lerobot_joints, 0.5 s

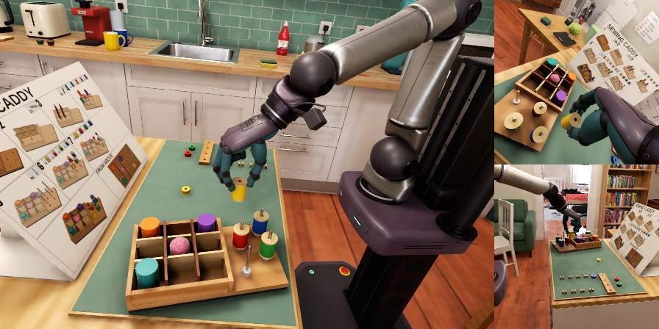R joints -19 3 5 107 -18 37 29, 489 163 985, -1 0 -100, 100 10 -1, 22, tips 15 26 124, 25 62 126, 6 64 125, -10 43 56, -22 42 51. Torso joints 545. Base. Camera 551 626 1310, -13 -84 -52, -99 10 10
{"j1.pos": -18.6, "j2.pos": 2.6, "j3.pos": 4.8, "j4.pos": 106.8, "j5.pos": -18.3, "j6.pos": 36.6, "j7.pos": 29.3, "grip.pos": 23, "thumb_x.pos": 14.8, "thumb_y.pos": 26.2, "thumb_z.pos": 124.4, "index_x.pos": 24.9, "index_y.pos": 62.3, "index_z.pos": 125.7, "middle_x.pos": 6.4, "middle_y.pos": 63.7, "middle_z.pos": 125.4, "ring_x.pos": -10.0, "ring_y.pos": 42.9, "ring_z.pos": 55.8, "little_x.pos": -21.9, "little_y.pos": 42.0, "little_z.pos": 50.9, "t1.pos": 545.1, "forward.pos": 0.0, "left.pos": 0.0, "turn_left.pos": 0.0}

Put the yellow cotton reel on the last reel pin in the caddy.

{"j1.pos": -30.1, "j2.pos": 10.6, "j3.pos": 11.0, "j4.pos": 95.8, "j5.pos": -30.5, "j6.pos": 45.7, "j7.pos": 49.4, "grip.pos": 7, "thumb_x.pos": 16.9, "thumb_y.pos": 41.1, "thumb_z.pos": 120.5, "index_x.pos": 23.1, "index_y.pos": 53.7, "index_z.pos": 122.9, "middle_x.pos": 6.2, "middle_y.pos": 58.0, "middle_z.pos": 123.3, "ring_x.pos": -10.4, "ring_y.pos": 42.5, "ring_z.pos": 56.0, "little_x.pos": -21.3, "little_y.pos": 41.3, "little_z.pos": 51.5, "t1.pos": 545.0, "forward.pos": 0.0, "left.pos": 0.1, "turn_left.pos": 0.0}
